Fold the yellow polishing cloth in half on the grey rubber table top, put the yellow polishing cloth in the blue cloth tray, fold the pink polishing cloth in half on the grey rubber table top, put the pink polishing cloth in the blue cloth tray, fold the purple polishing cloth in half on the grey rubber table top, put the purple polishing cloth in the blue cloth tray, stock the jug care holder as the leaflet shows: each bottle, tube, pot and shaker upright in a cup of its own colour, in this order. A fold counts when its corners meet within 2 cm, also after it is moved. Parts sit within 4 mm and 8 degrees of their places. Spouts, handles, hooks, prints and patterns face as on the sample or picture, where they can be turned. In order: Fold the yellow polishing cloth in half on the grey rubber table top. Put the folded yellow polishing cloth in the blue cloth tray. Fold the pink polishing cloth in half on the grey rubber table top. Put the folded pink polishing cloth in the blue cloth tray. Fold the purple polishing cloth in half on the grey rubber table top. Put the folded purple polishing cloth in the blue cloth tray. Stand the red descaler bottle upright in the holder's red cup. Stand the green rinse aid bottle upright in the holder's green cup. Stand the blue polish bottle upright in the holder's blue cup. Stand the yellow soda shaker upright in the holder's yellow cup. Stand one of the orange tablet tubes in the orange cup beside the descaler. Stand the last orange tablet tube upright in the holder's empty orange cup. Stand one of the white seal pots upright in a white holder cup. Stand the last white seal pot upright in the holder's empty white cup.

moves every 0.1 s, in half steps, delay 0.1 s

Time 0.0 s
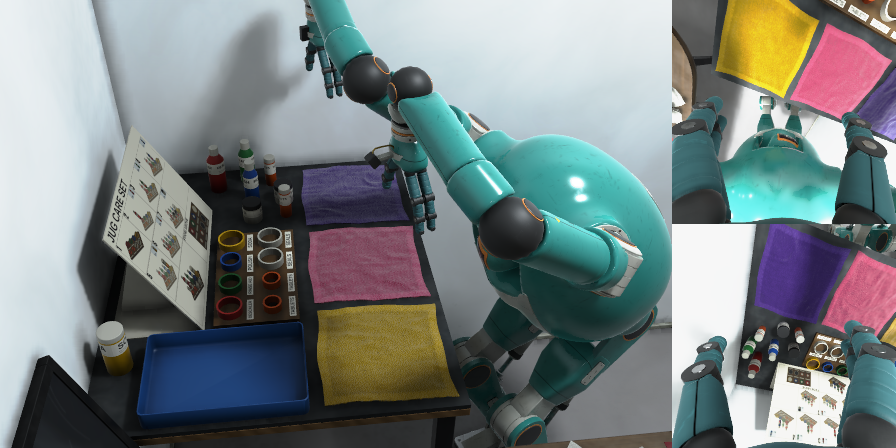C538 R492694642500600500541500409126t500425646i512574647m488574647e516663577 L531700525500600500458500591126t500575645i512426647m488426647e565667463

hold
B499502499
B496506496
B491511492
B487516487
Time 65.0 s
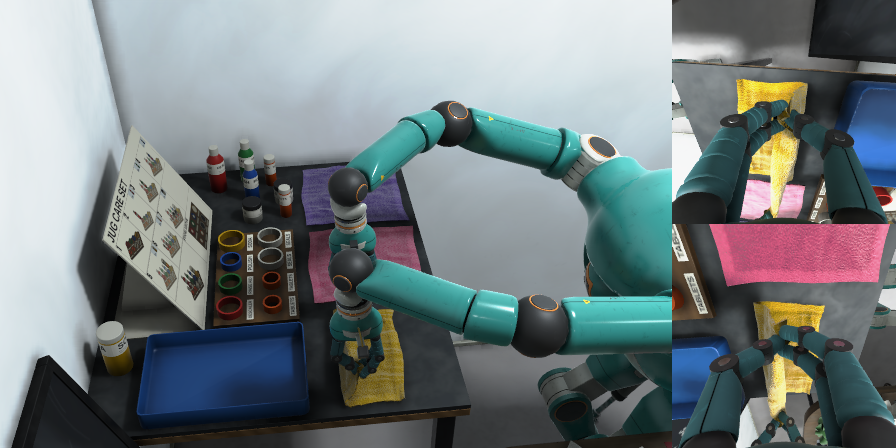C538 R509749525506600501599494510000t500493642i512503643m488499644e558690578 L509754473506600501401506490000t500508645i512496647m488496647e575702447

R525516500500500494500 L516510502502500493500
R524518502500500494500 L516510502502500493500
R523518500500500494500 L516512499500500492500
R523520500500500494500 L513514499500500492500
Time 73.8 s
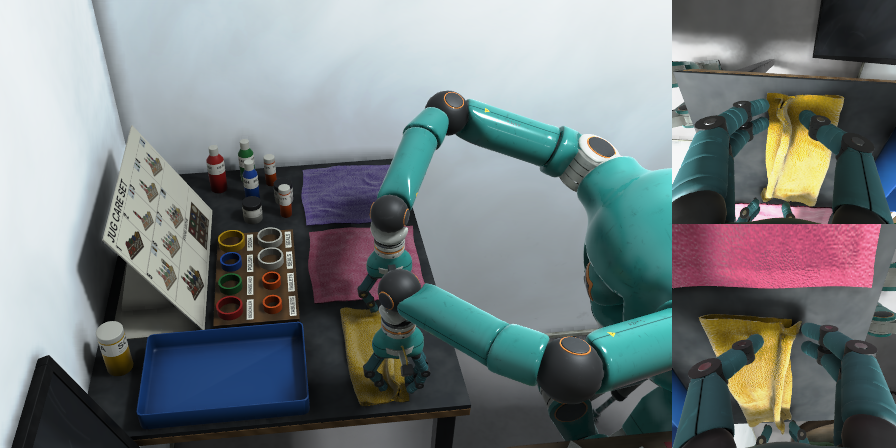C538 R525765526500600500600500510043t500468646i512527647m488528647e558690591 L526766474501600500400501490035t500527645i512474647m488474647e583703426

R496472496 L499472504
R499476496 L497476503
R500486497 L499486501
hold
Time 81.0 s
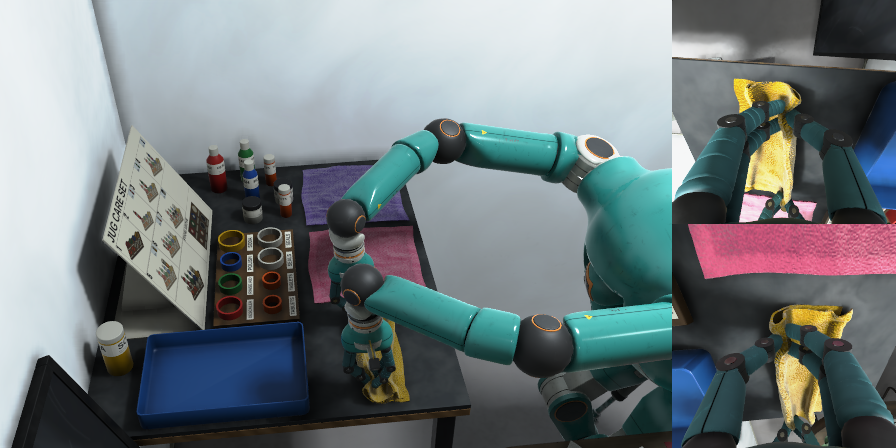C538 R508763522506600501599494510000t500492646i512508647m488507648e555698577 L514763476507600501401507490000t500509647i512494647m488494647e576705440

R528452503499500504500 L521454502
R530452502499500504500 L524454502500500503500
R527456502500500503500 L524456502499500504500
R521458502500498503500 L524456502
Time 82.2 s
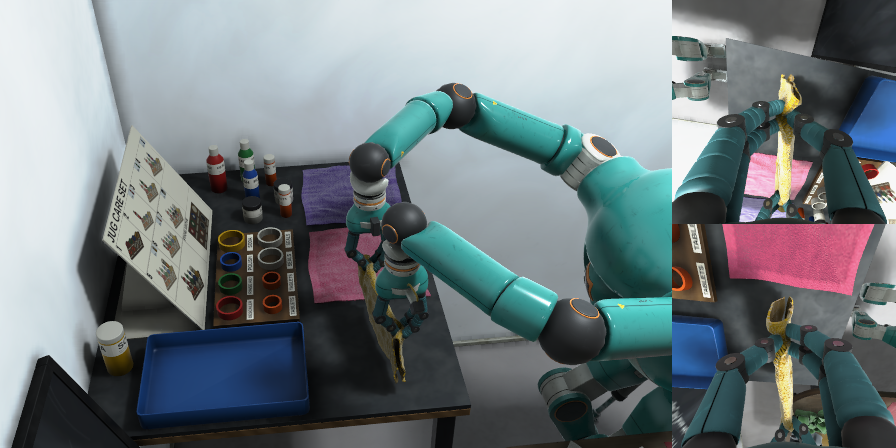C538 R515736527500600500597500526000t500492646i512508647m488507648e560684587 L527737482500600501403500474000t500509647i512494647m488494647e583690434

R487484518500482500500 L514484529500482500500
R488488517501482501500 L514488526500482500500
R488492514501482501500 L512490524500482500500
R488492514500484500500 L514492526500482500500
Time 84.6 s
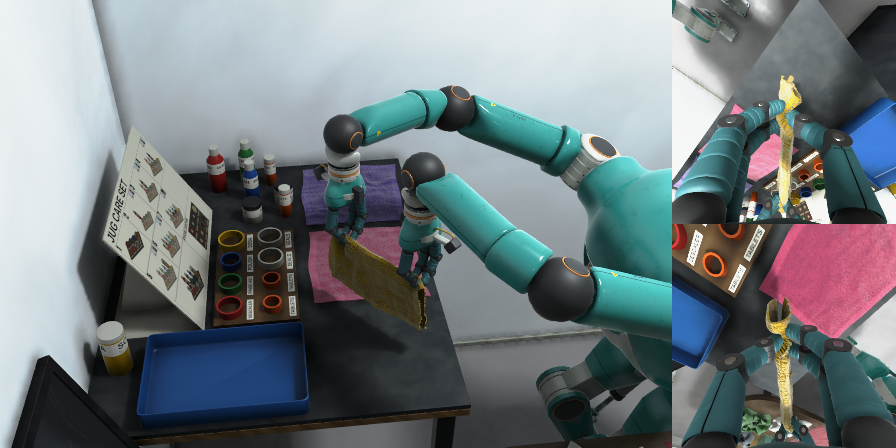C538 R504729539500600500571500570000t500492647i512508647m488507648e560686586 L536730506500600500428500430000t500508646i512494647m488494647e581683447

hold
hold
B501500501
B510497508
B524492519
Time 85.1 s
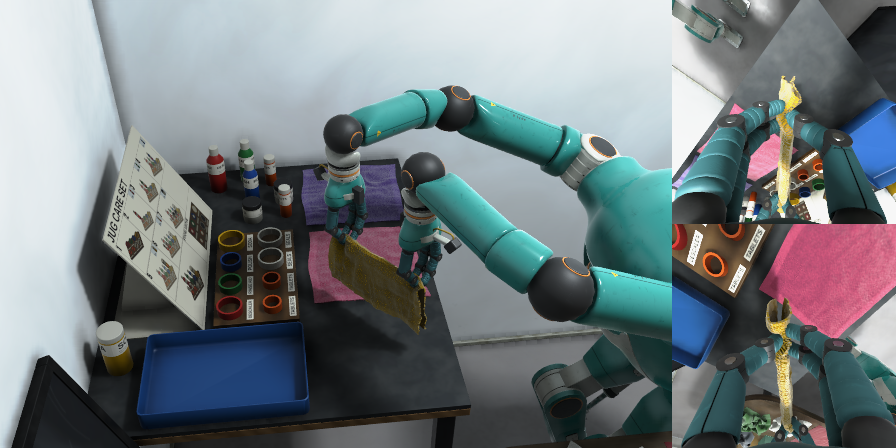C538 R504729539500600500571500570000t500492646i512508647m488507648e559686586 L536730506500600500429500430000t500508646i512494647m488494647e581683447

B538488530
B548485537
B551485539
B548486537
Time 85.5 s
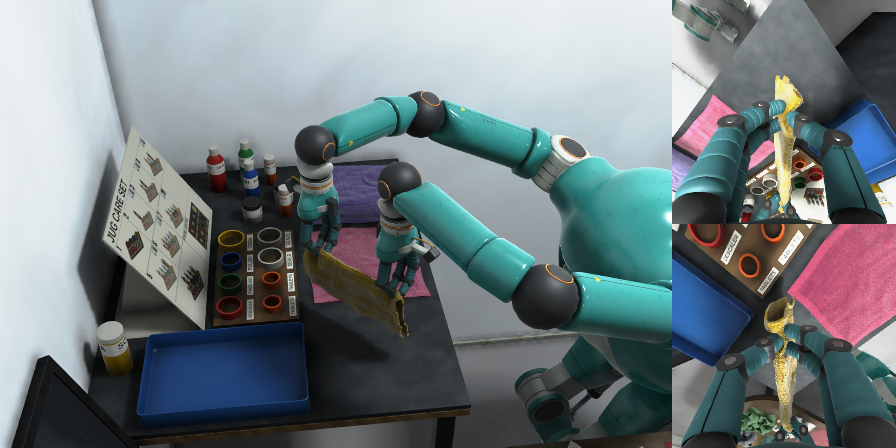C538 R488729528500600500565500576000t500492647i512508647m488507648e540686579 L523730497500600500435500424000t500508646i512494647m488494647e573683442

B538488530
B524492520
B509497508
B501500501
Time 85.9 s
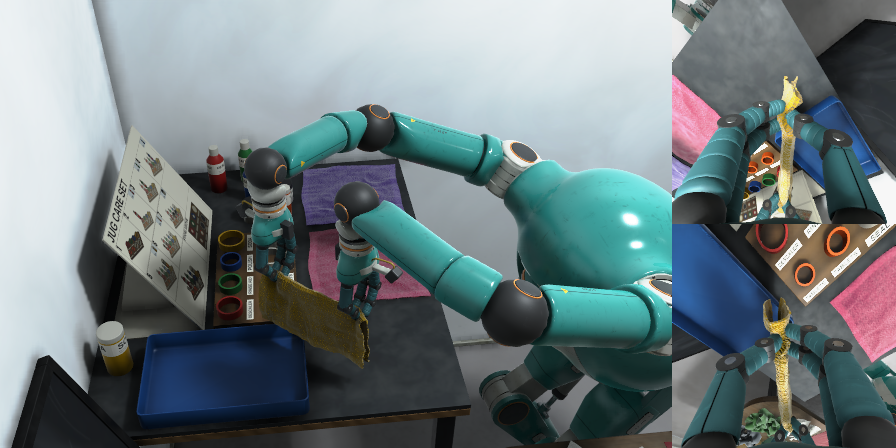C538 R470730513500600501558499582000t500492647i512508647m488507648e517686569 L508730485501600500442501418000t500508646i512494647m488494647e563683436

hold
B501500501
B503499503
B505498504
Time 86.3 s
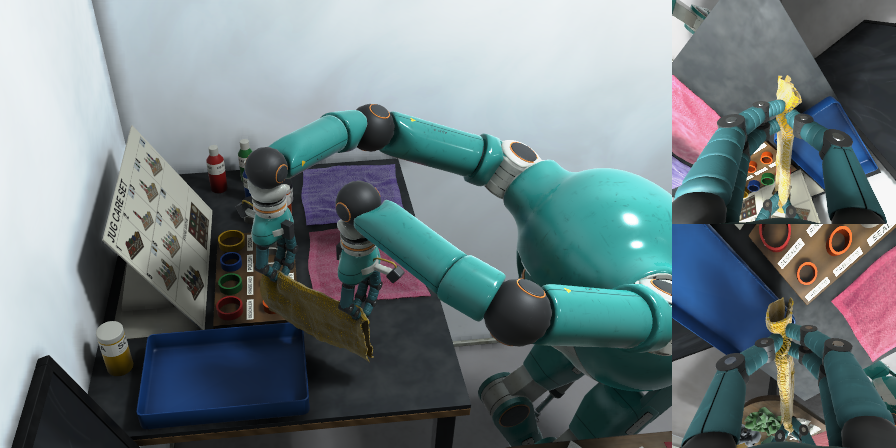C538 R471729512500600500558500582000t500492647i512508647m488507648e517685569 L509729485500600500442500418000t500508646i512494647m488494647e563683435

B506498504
B506498504
B506498505
B507498506
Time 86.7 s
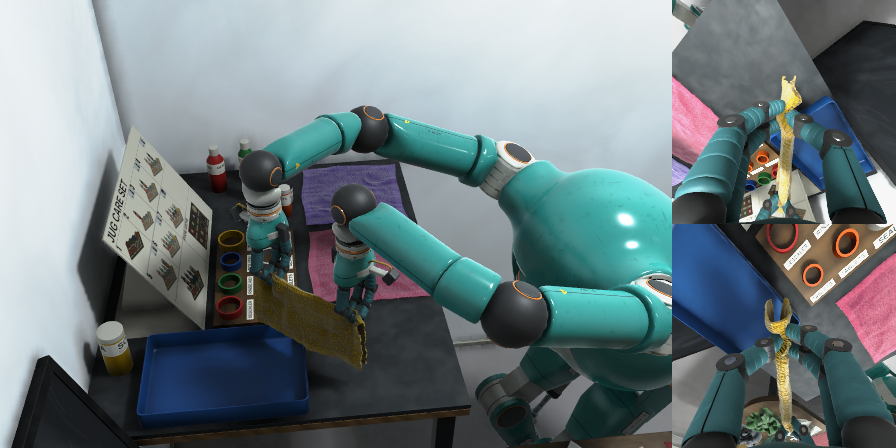C538 R468729510500600500557500582000t500492647i512508647m488507648e514686567 L506730484500600500443500418000t500508646i512494647m488494647e562683434

B508497506
B508497506
B509497507
B509497507
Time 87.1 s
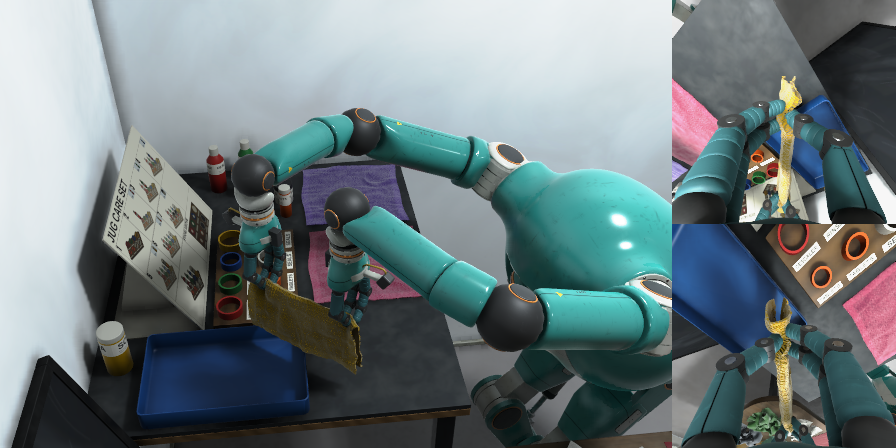C538 R465729507500600500555500583000t500492647i512508647m488507648e510686565 L504730481500600500445500417000t500508646i512494647m488494647e560683433

B509497507
B509497508
B510497508
B510497508
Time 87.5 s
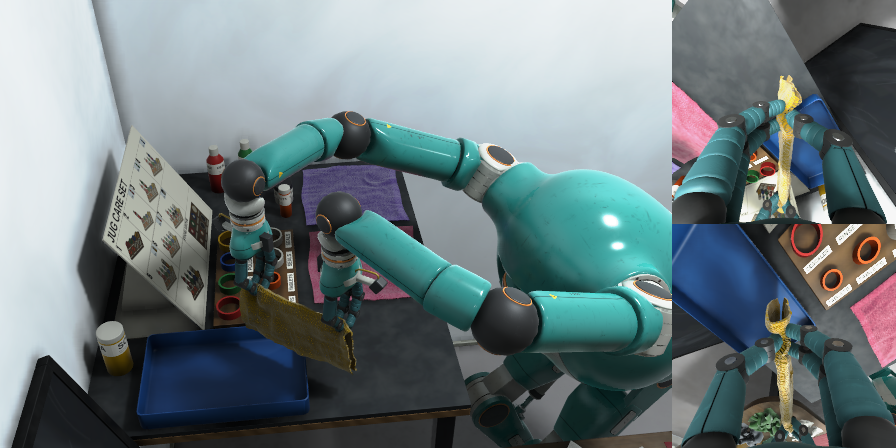C538 R461729503500600500553500585000t500492647i512508647m488507648e505686562 L501730478500600500447500415000t500508646i512494647m488494647e558683431

B510496508
B510496508
B510497508
B510497508
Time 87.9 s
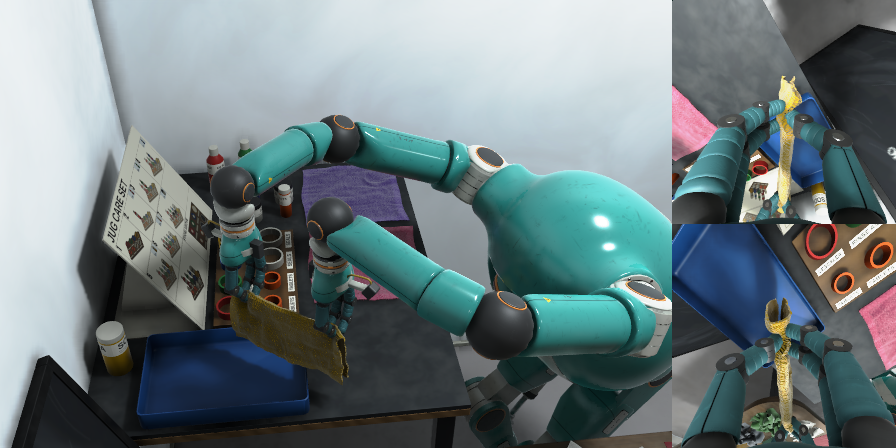C538 R457729499500600500551500586000t500492647i512508647m488507648e499686559 L497730475500600500449500414000t500508646i512494647m488494647e556683429

B510497507
B509497507
B509497507
B508497507
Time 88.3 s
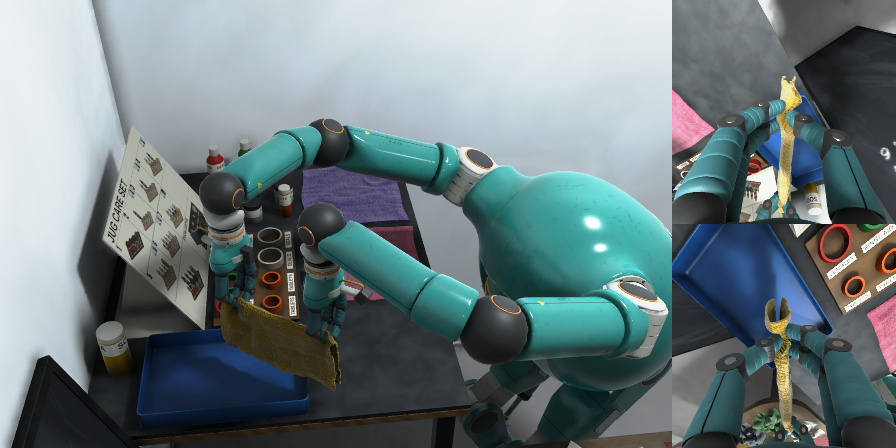C538 R453729494500600500549500587000t500492647i512508647m488507648e493686555 L494730471500600500451500413000t500508646i512494647m488494647e553683427

B508497506
B507498506
B507498505
B506498505
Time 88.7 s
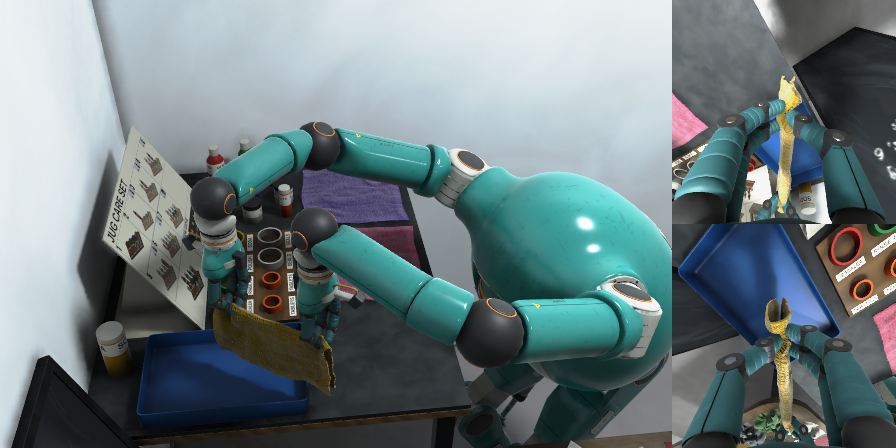C538 R451729491500600500547500588000t500492647i512508647m488507648e490686553 L491730469500600500453500412000t500508646i512494647m488494647e552683426

B505498504
B504498503
B504499503
B503499503
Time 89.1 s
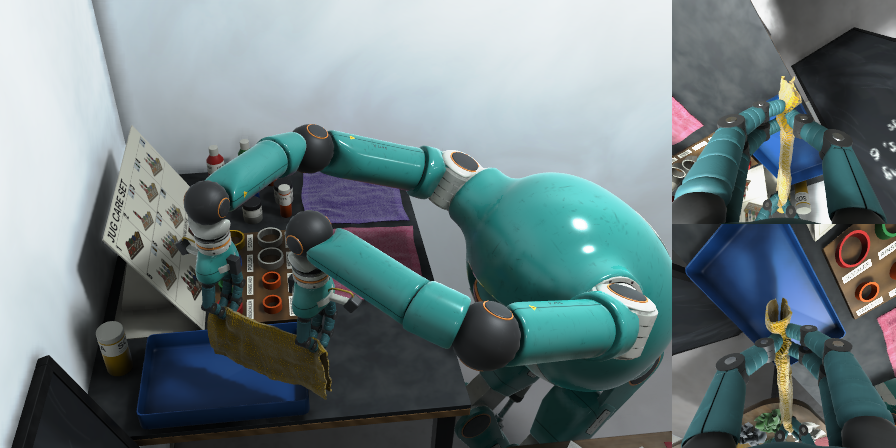C538 R448729488500600500546500589000t500492647i512508647m488507648e487686550 L490730467500600500454500411000t500508646i512494647m488494647e550683425

hold
hold
hold
hold
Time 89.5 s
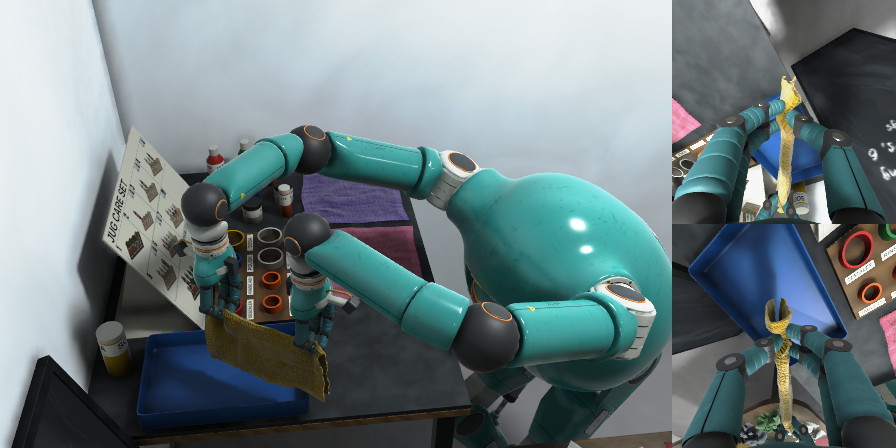C538 R448729488500600500546500589000t500492647i512508647m488507648e486686550 L489730466500600500454500411000t500508646i512494647m488494647e550683424

hold
hold
hold
hold
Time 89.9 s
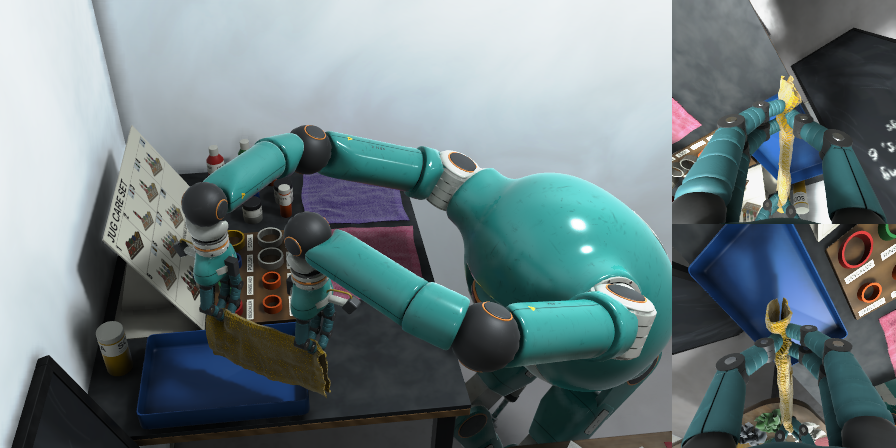C538 R448729488500600500546500589000t500492647i512508647m488507648e486686550 L489730466500600500454500411000t500508646i512494647m488494647e550683424

hold
hold
hold
hold
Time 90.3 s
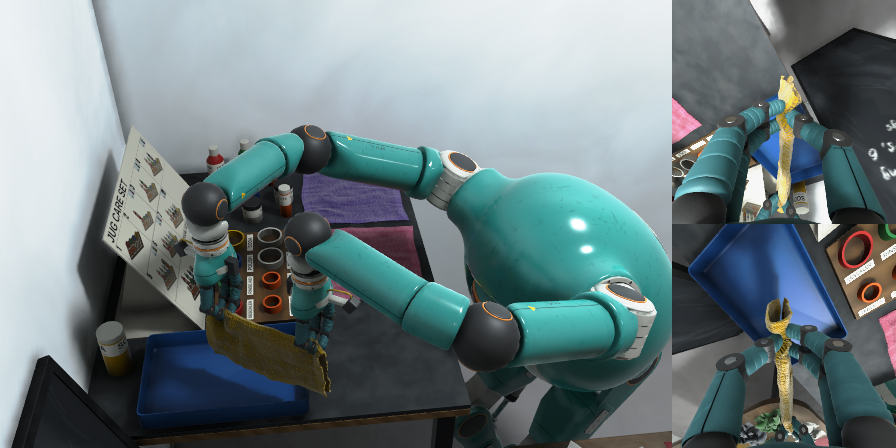C538 R448729488500600500546500589000t500492647i512508647m488507648e486686550 L489730466500600500454500411000t500508646i512494647m488494647e550683424

hold
hold
hold
hold
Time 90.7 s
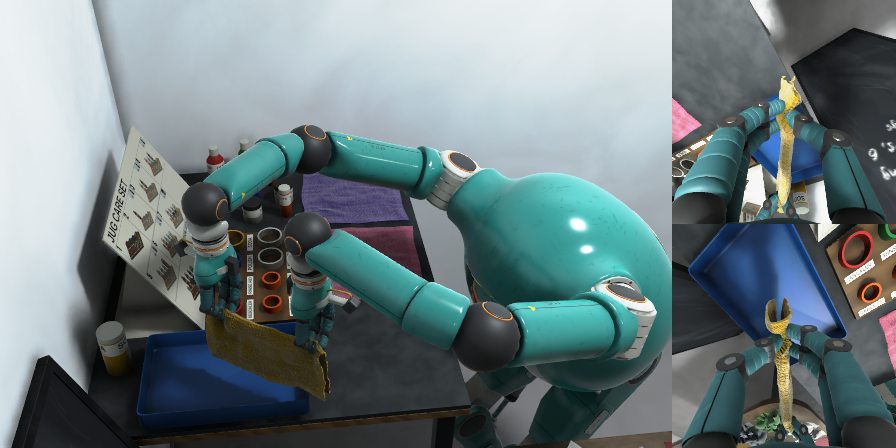C538 R448729488500600500546500589000t500492647i512508647m488507648e486686550 L489730466500600500454500411000t500508646i512494647m488494647e550683424

hold
hold
hold
hold
